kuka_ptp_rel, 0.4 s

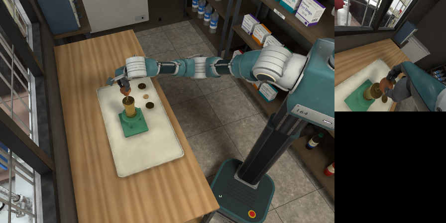R joints -24 49 56 99 12 -105 69, 209 -699 1084, 0 -5 -100, -38 -92 4, 21, tips 14 29 124, 23 64 125, 6 66 124, -10 40 63, -21 39 57. Torso joints 846. Base. Camera 713 -160 1861, -50 -31 -81, -52 85 -1

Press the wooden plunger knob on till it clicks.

PTP_REL {A1 0.04, A2 0.38, A3 0.29, A4 0.20, A5 0.28, A6 -0.83, A7 -0.40}
GRIP(22.6)
SET_thumb({thumb_x -0.6, thumb_y -13.4, thumb_z 2.7})
SET_index({index_x 0.5, index_y 10.0, index_z 1.0})
SET_middle({middle_x 0.0, middle_y 9.7, middle_z 1.3})
SET_ring({ring_x 0.2, ring_y -0.1, ring_z -0.8})
SET_little({little_x 0.3, little_y 0.9, little_z -0.7})
